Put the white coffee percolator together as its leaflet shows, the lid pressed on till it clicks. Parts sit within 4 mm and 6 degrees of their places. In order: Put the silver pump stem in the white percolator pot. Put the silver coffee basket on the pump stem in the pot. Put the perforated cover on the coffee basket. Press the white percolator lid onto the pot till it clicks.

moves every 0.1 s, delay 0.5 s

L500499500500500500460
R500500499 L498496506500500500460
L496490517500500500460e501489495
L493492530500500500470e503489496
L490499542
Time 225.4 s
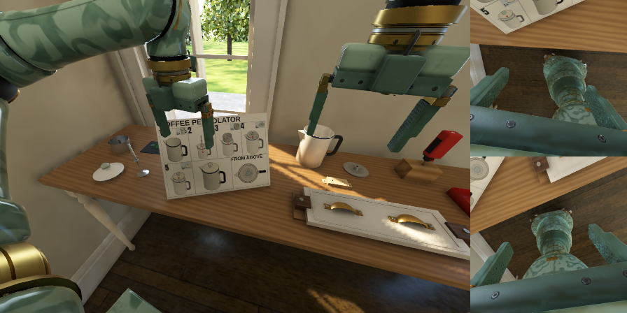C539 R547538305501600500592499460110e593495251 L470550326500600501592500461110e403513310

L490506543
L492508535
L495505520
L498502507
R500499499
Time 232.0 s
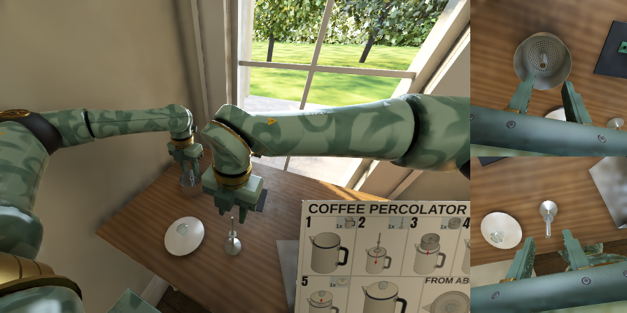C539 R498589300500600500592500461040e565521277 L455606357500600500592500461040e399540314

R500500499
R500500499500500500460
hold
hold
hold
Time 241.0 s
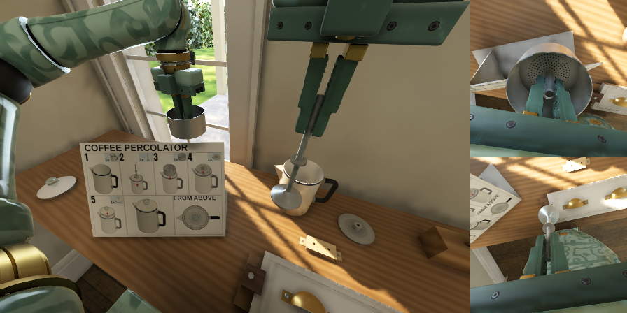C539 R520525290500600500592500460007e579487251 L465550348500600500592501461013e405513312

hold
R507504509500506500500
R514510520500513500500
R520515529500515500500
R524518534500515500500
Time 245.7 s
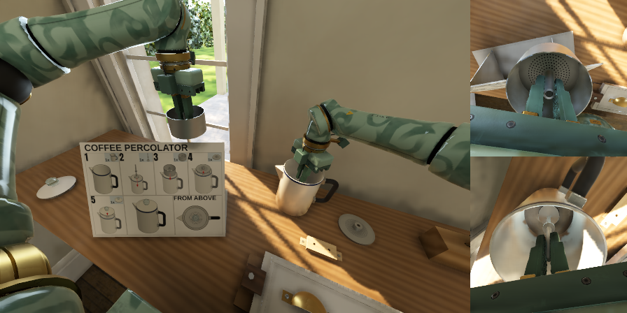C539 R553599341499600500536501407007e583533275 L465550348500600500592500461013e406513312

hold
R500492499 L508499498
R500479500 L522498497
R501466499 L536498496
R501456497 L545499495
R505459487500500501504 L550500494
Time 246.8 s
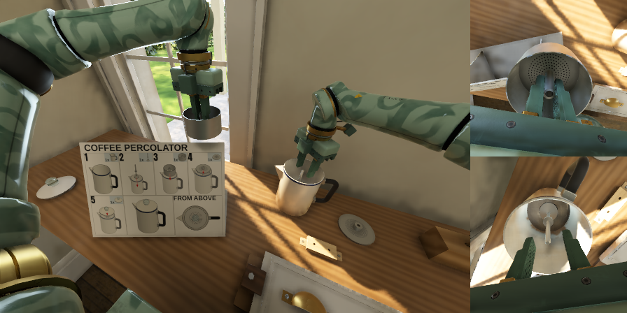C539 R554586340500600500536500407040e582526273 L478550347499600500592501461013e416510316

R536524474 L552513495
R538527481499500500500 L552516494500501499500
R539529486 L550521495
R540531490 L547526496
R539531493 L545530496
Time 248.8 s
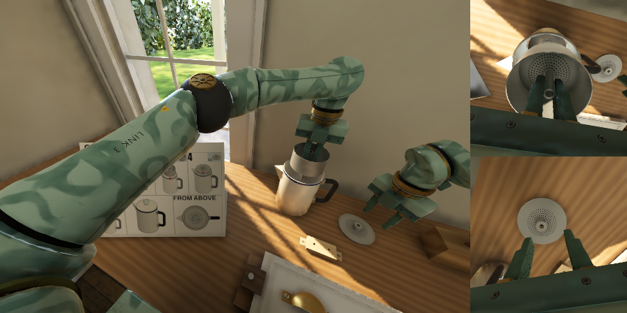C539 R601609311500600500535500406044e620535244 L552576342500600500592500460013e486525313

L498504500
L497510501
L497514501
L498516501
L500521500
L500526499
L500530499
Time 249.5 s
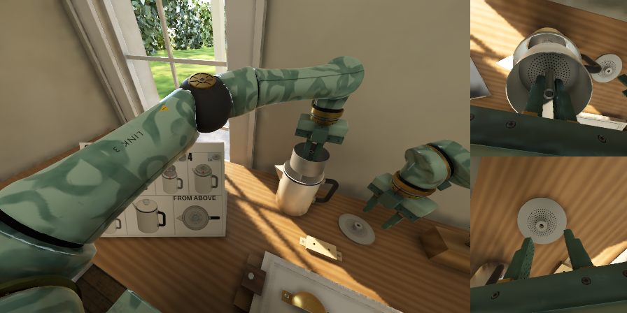C539 R601609311500600500535500406044e620535244 L552577342500600500592500460013e486525314

L499532499
L499527499
L500519499
L500514499
L500510499
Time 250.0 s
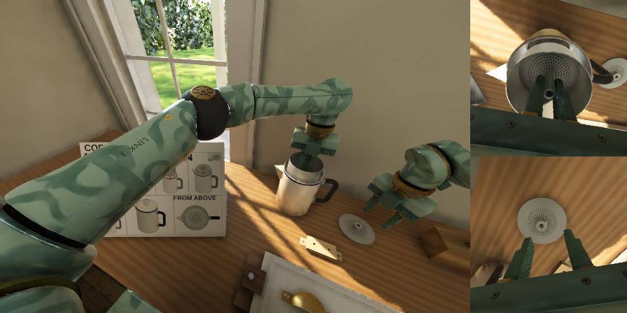C539 R601609311500600500535500406044e620535244 L552588342500600500592500460013e485531316

L500505500
hold
hold
R497513504
R493526508
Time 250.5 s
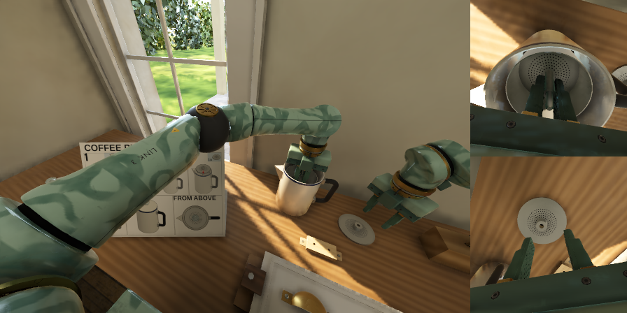C539 R601609311500600500535500406044e620535244 L551601342500600500592500460013e485538317

R494534508
R496535506
R499530503
R500521501
R500511500
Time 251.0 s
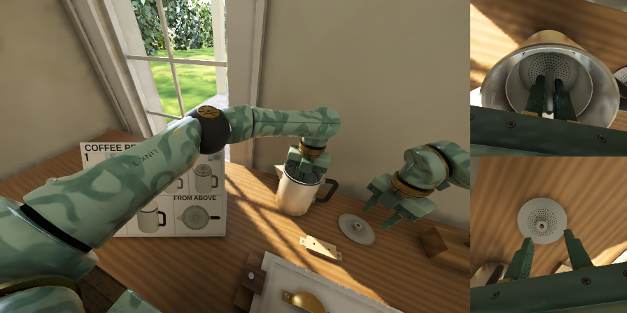C539 R600611312500600500535500406044e620537245 L552602342500600500592500460013e485539317

hold
hold
hold
R500499500500500500460
R500500500500500500460
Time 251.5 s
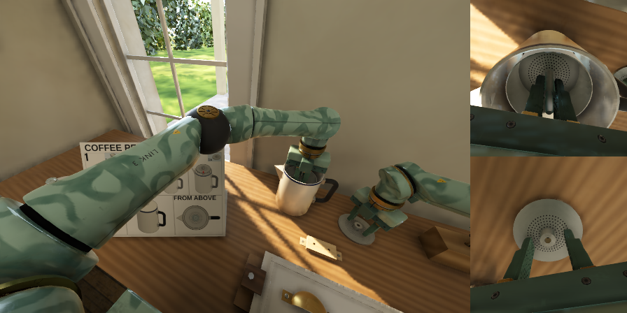C539 R598627315500600500535500406044e617546250 L552602342500600500592500460013e485539317

R500500500500500500468
hold
hold
hold
hold
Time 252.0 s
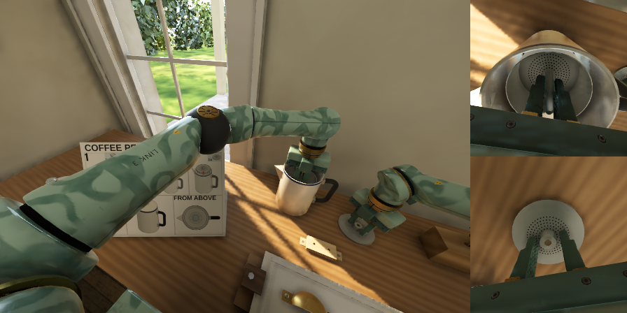C539 R598628315500600500535500407021e617546250 L552602342500600500592500460013e485539317

L500503499500500500527
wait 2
L499499500
R500498499 L499496500
R502486499 L500484500
R505472498 L500470500
R512460495 L500457499
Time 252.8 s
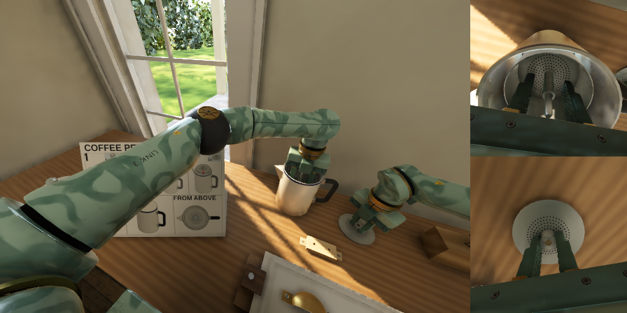C539 R598628314500600500536500407021e617546249 L552603342500600500592500460040e485539317

R520455491 L497451498
R526454490 L485457490500497500500e480466504
R529456490 L470468482500494500516e463465512
R530457490 L458482476499492501500
R531457489 L452493473499492501500
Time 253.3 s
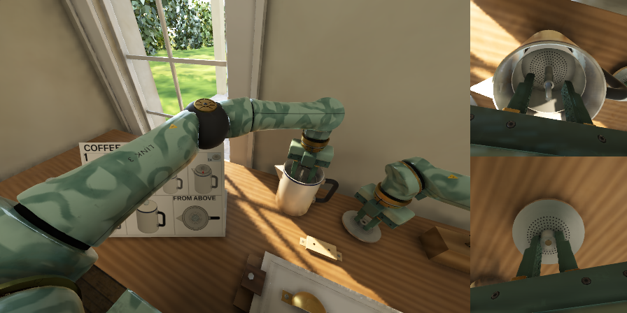C539 R600620314500600500535500406021e618543248 L552594342500600500592500460040e485536317

R532457489 L451499473499493501500
R530459489 L450501474499493501500
R525466491 L448502478499492501500
R518476494 L446503483499492501500
R510486497 L445504488499492501500
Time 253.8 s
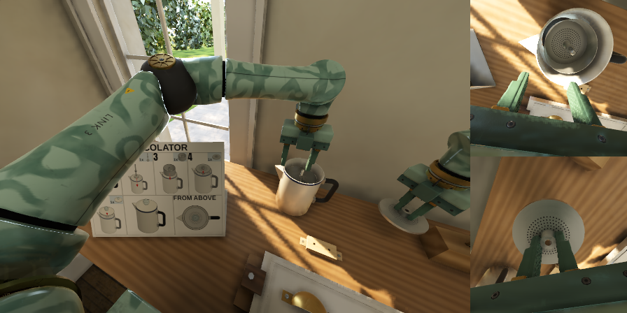C539 R615596309500600500535500406021e623531238 L538577334500600501595500468056e471519320

L445503492499492501500
L444503496499493501500
L444503499499493501500
L443503501499492501500
L444503503499492501500
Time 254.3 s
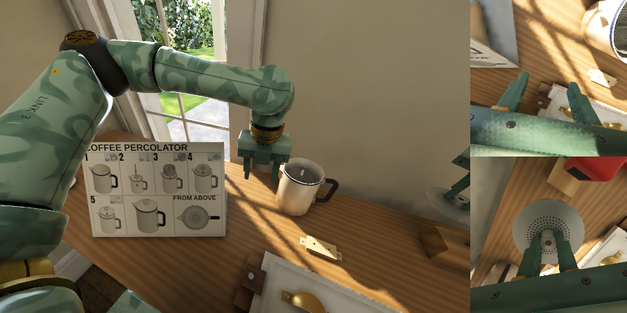C539 R628579305500600500535500406021e624522232 L511577322500600501598500482056e443512323

L446503505500493501500
L450502507500493501500
L459502506500492501500
L469502504500493501500
L482501502499495501500
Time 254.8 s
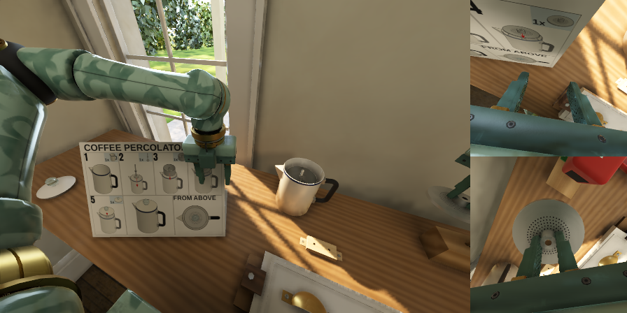C539 R629579305500600500535500406021e624522232 L482579321501600500600499496056e414514317

L493501501
L499501500500500501500
hold
hold
B499505504
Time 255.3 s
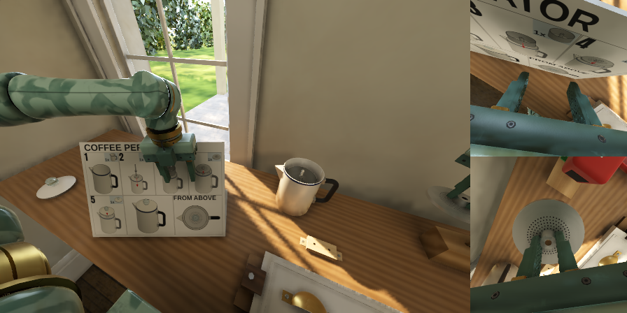C539 R629579305500600500535500406021e624522232 L460580323501600501600499508056e391524305

B498515511
B496525519
B494534526
B492540532
B491545535
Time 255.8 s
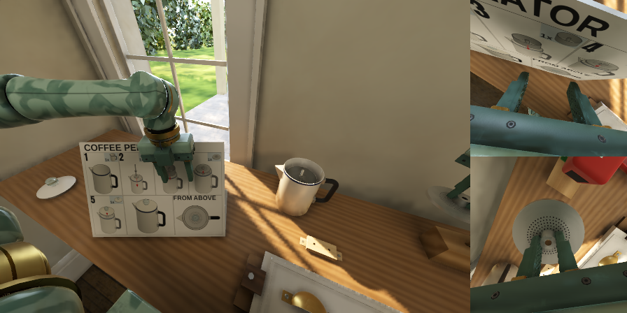C539 R629579305500600500535500406021e624522232 L460580323500600500600500509056e390524305

B491548537
B491549538
B491546536
L500499499 B492542533
B494536527
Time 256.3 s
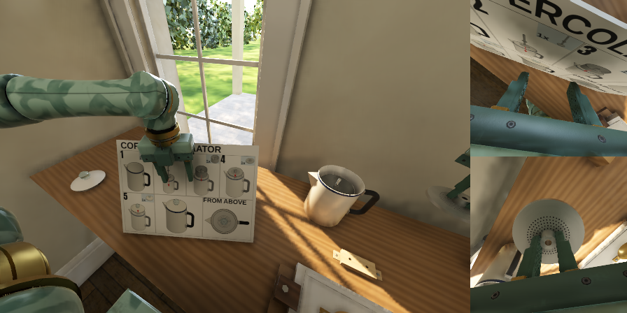C539 R628579305500600500535500406021e626522230 L460580323500600500600500509056e394524305

B496527521
B497517513
hold
hold
hold
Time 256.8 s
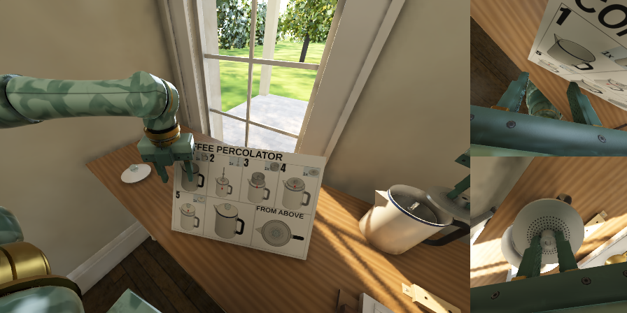C539 R629578305500600500535500406021e626522230 L460580323500600500600500509056e394524305

hold
hold
hold
hold
hold
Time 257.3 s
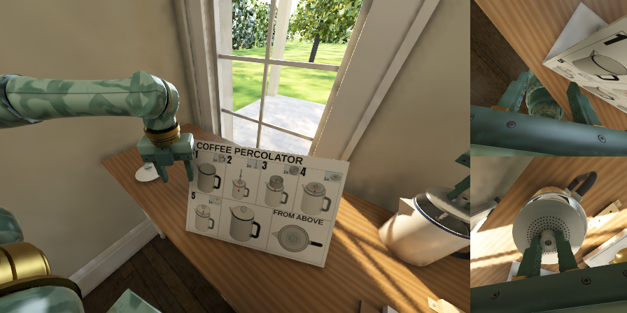C539 R629579305500600500535500406021e623522233 L460580323500600500600500509056e390524305

hold
L498499501
L490498509500498500500
L481499519500496500500
L471504529500495500500
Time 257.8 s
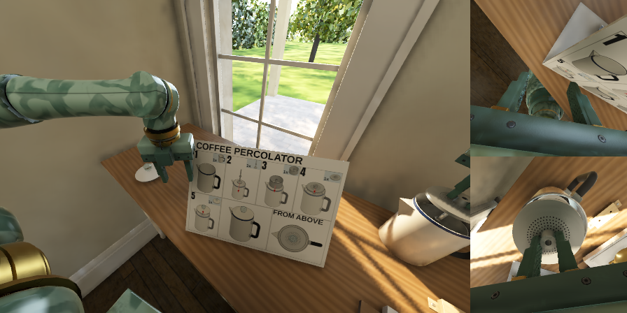C539 R629579305500600500535500406021e623522232 L460580323500600500600500509056e390524305

L466510535500495500500
L464514537501495500500
L463516537501495500500
L463517537501495501500
L464517537501495501500
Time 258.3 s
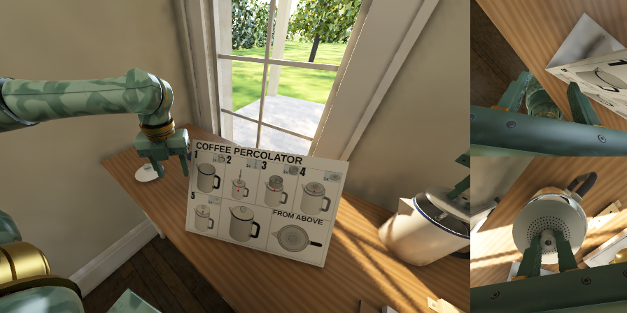C539 R629579305500600500535500406021e623522232 L454580329500600500599500513056e388526303

L464517538501495500500
L464518537501495500500
L465519537501495501500
L465519537501495501500e509499511
L465518537502495500500e512498513
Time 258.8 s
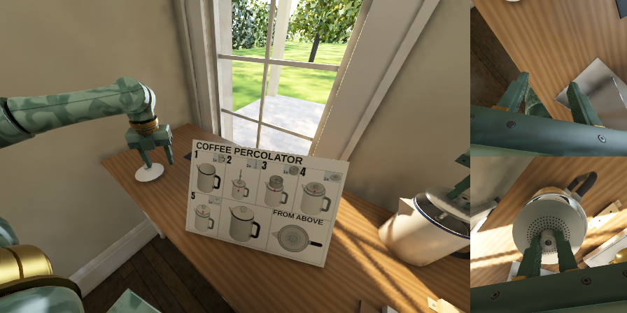C539 R629579305500600500535500406021e624522232 L434589349500600499598500522056e383534299

L466517536502495500500
L473515529502496501500
L481511521501496501500
L490505512501497500500
L497501504
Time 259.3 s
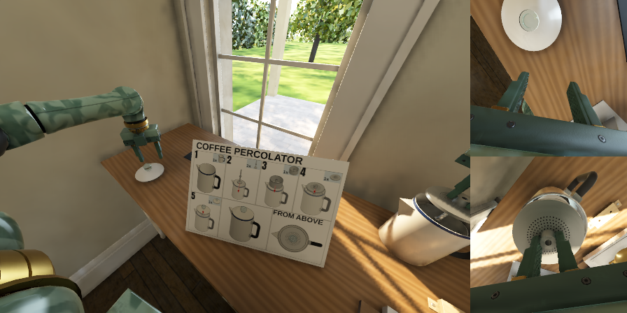C539 R629579305500600500535500406021e624522232 L415599368500600499595500531056e386536303

hold
hold
hold
hold
R498505496
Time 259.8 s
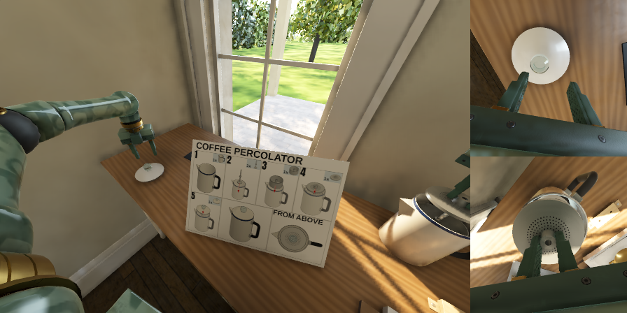C539 R629579305500600500535500406021e624522232 L404605379501600499593500538056e393537310

R497511494
R499514495
R500515498
R500516499
R499515499
R500514499
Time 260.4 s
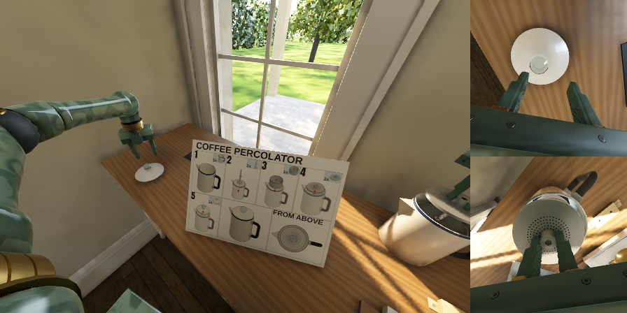C539 R628580304500600500535500406021e624522232 L404605380500600500593500538056e393537310

R500513500
R500512500
R500509499
R500505499
hold
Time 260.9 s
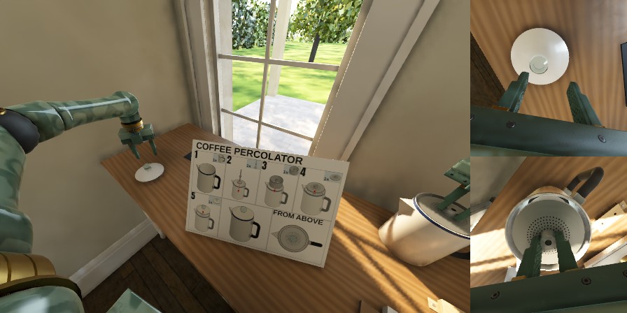C539 R628588303500600500535500406021e625526231 L404605380500600500593500538056e393537310

hold
hold
L495511497
L490523495
L489531495
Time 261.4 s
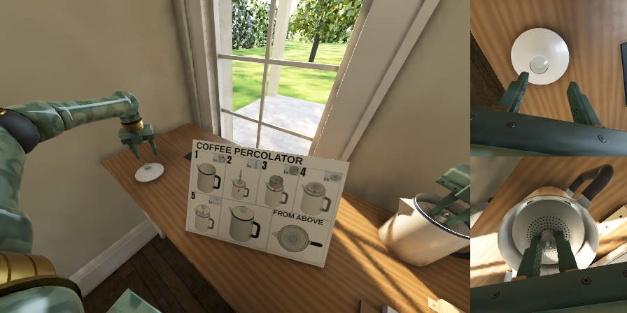C539 R628593303500600500535500406021e626529231 L404605380500600500593500537056e393537310

L492532497
L496527498
L499520499
L500510500
hold
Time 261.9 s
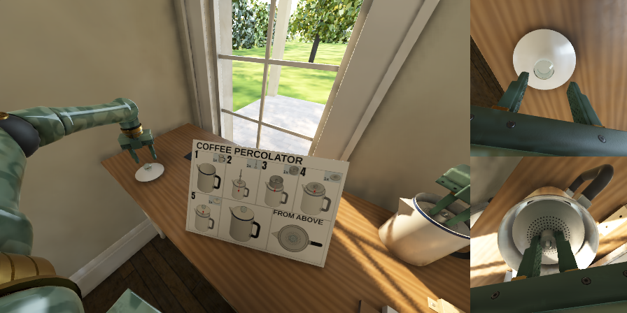C539 R628593303500600500535500406021e626529231 L401611378500600500593500537056e392539309

hold
L501499499500500500460
L501499499500500500460
L500499500500500500460
L500500500500500500490
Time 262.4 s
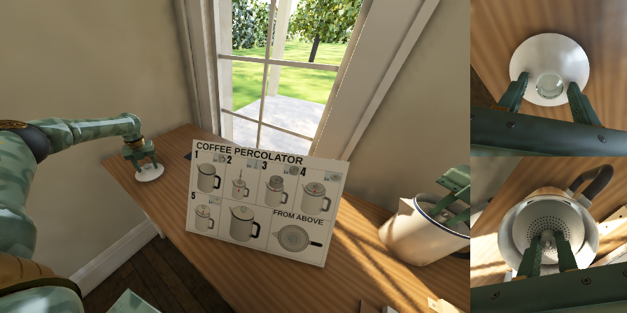C539 R628593303500600500535500406021e626529231 L400622378500600500593500537056e393544310

L500499500500500500490
L500499500500500500490
hold
hold
hold
hold
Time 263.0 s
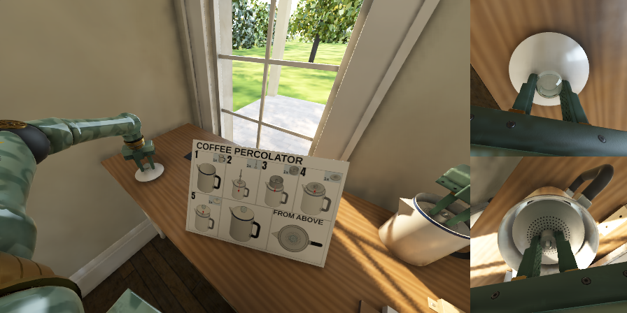C539 R628593303500600500535500406021e626529231 L400622378500600500593500537033e393544310

R500503499500500500523
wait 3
R499493500 L501491499
R500484500 L503477499
R500476499 L509463500e496485496
R500473499 L517454500e499481499
R500478499 L524451500
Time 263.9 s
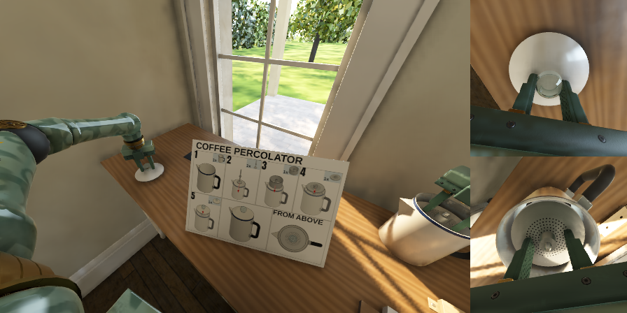C539 R628594303500600500535500406044e626529231 L399622378500600500593500537033e393543310

R500486499 L527451501
R500493499 L529452501
L530452501
L531452501
L531453501
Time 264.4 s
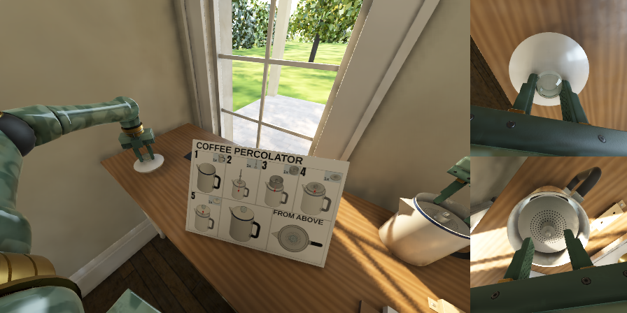C539 R628584303500600500535500406044e625525231 L405606378500600500593499537033e392538309

L530453500
L530453500
L530452501
L530454501
L527459501
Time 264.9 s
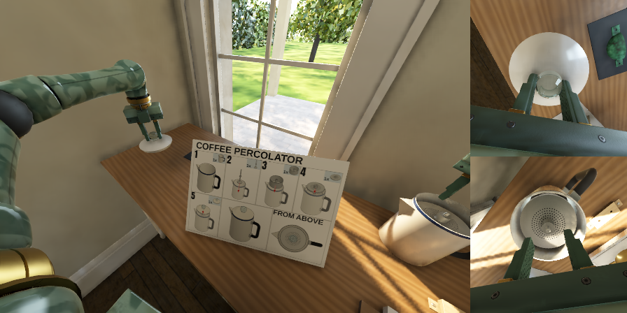C539 R628581303500600500535500406044e625523230 L420580379500600500593499537033e396528311

L521468500
L513479500
L505491500
hold
L500499499
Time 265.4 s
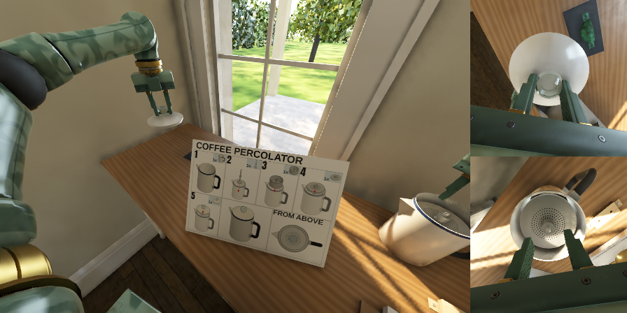C539 R628581303500600500535500406044e625523230 L436556380501600500593499537033e408516314

hold
B500500498
B499498492
B499496483
B498494473
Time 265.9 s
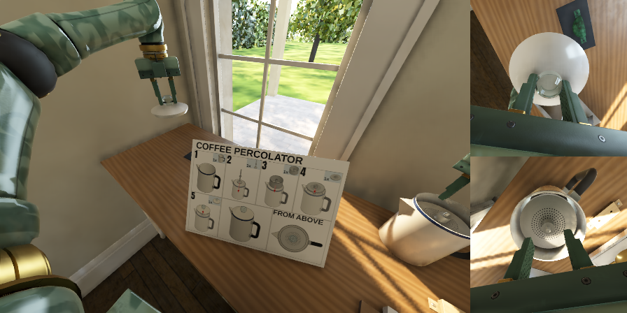C539 R628581303500600500535500406044e625523230 L441548380500600500593500538033e415511316

B497492464
B496490456
B496488449
B495486442
B494485435
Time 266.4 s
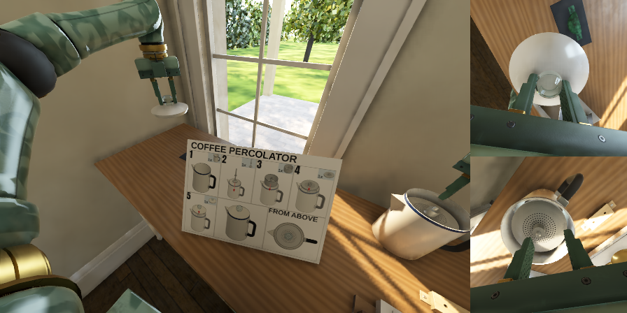C539 R628581303500600500535500406044e625523232 L441548380501600500593499537033e413511315

B493484429
R500499499 B493483425
B493482423
B493481419
B493481418
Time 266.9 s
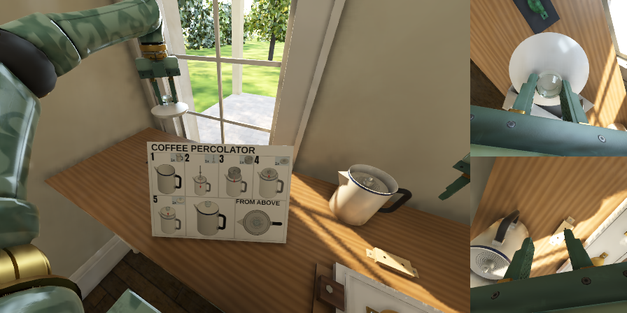C539 R628581303500600500535500406044e624523234 L441549380501600500593500537033e411511314

B492481418
B492481419
B493482421
B493483425
B494484429
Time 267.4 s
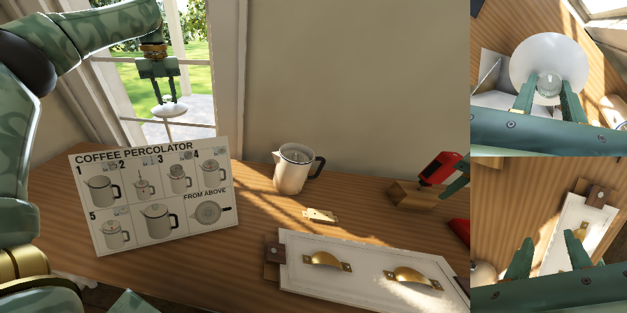C539 R628582303500600500535500406044e623523235 L441548380500600500593500537033e410511314

B494485434
B495486440
B495488447
B496489454
B497491463
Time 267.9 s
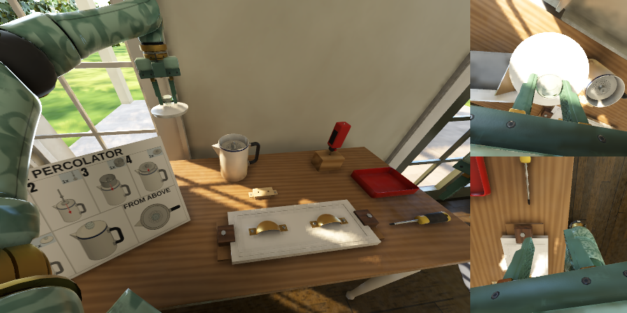C539 R628582303500600500535500406044e623523234 L441548380500600500593500537033e411511314

B498494472
B498496481
B499497490
hold
hold
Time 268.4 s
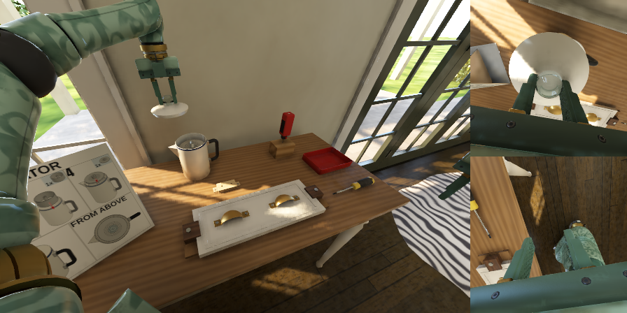C539 R628581303500600500535500406044e624523233 L441548380500600500593500537033e412511315

hold
hold
hold
hold
hold
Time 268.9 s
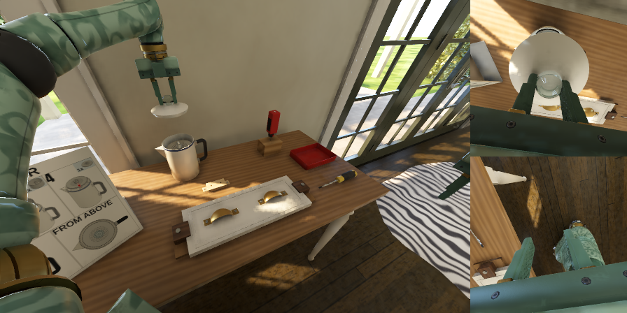C539 R628581303500600500535500406044e625523230 L441548380500600500593500537033e414511316

L499513503
L499528507
L500541508
L501545506
L501540504
L501529503
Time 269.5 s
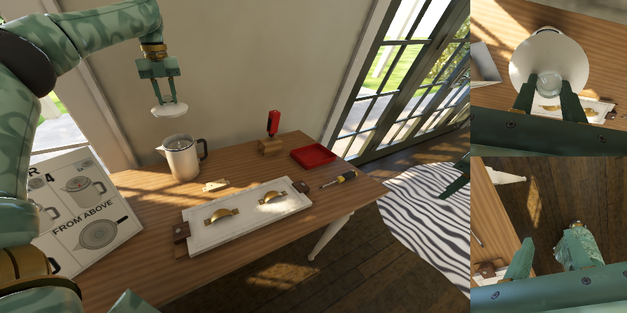C539 R628581303500600500535500406044e625523230 L441549380501600500593499537033e414511316

L501515501
hold
hold
hold
L497505492
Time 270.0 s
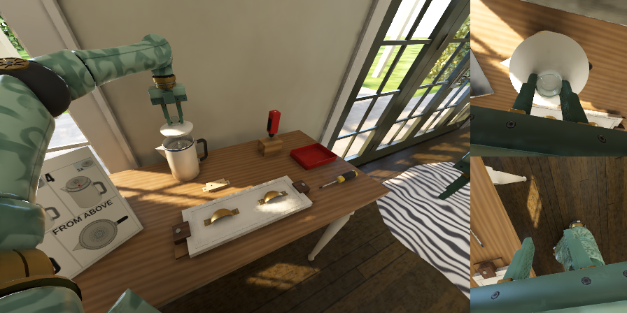C539 R628581303500600500535500406044e625523230 L441570384500600500593500538033e412521318

L495511486
L496513489
L498512496
L500511499
L500510499
L500508499
